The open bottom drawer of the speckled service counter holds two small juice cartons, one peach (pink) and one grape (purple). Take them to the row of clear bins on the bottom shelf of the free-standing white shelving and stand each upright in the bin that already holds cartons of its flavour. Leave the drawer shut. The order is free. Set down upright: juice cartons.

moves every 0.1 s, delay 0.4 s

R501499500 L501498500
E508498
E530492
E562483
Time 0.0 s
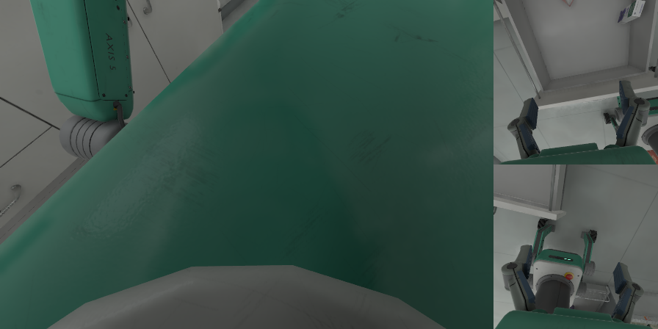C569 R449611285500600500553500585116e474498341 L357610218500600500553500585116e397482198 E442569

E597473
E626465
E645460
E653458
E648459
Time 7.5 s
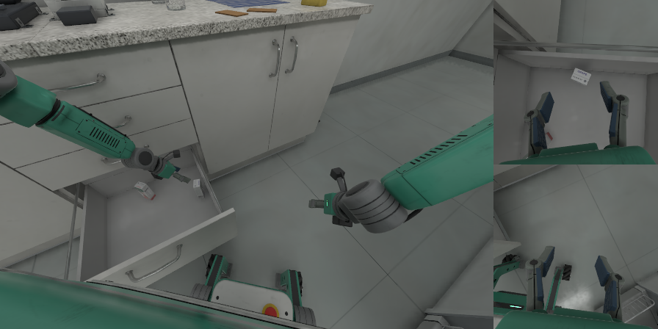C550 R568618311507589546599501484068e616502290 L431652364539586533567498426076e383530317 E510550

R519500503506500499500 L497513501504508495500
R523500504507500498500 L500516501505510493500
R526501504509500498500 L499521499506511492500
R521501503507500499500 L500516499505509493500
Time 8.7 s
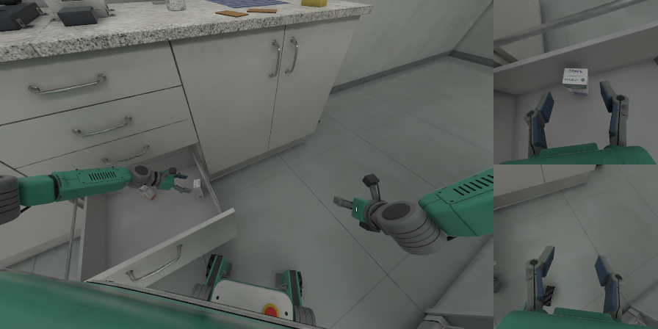C550 R587619315510577563599500483068e632510282 L431669365564571530543500410076e367574291 E510550

hold
hold
hold
R501499499501500500500 L507509504500507499500
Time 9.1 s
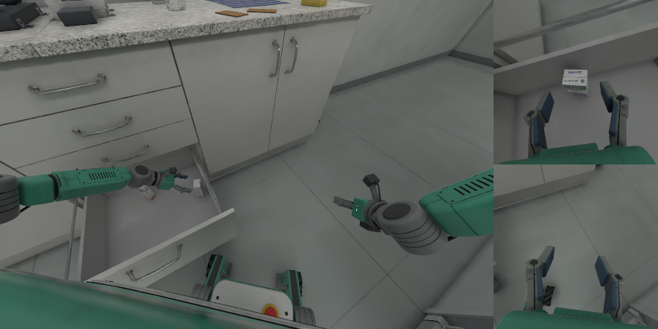C550 R587619315511577563599500483068e632510282 L432669364564571530543500410076e367574292 E510550

L513519508500513499500
L517523508500515500500
L515519506501513501500
L515515504501510500500
L514513503500508500500
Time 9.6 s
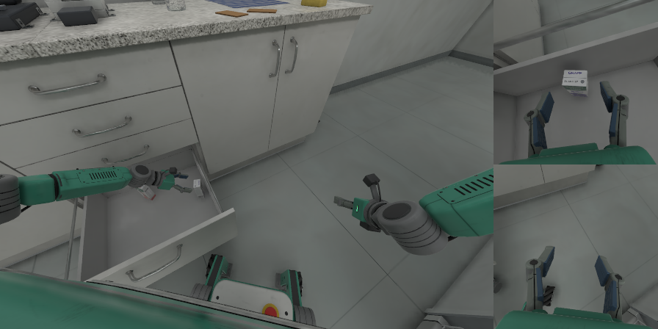C550 R587619315511577563599500483068e632510282 L433671366566570526537500407076e372579294 E510550

L509507501
L504501501
hold
hold
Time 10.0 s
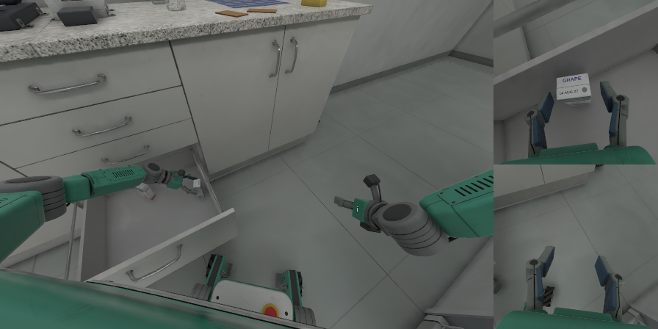C550 R587619315511577563599500483068e632510282 L440680368570570515520500402076e384586299 E510550

hold
L500498499
L500498499500500500469
hold
hold
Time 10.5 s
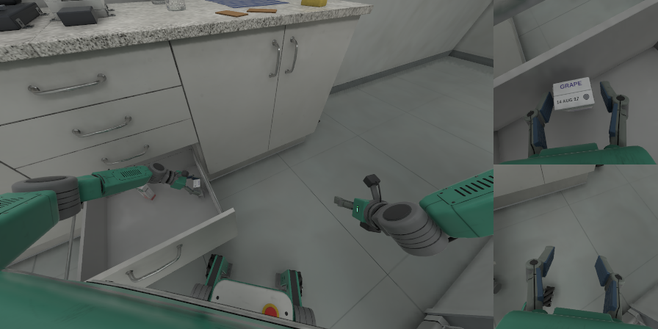C550 R587619315511577563599500483068e632510282 L441681368570570513518500402076e386587300 E510550

hold
hold
hold
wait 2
L501494495500498500500
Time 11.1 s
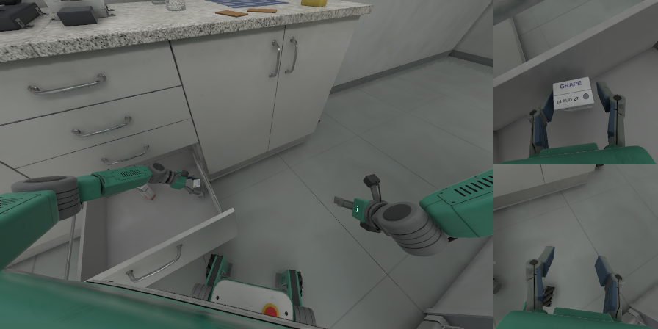C550 R587619315511577563599500483068e632510282 L441681368570570513518500402056e385587300 E510550

L502485487500493500500
L502475481500488501500
L503468478500485501500
L505465479500485500500
L506463482500485499500
